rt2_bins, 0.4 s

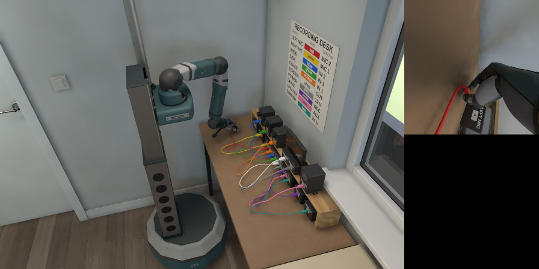R 453 216 19, 76 -17 -63, 21 98 0, 3, tips 15 35 123, 16 60 125, 7 45 62. Base. Camera -13 -1339 1219, 12 79 -60, 97 -21 -9

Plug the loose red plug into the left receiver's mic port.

0 92 150 130 131 141 143 255 128 129 128 128 127 127 128 128 128 128 128 128
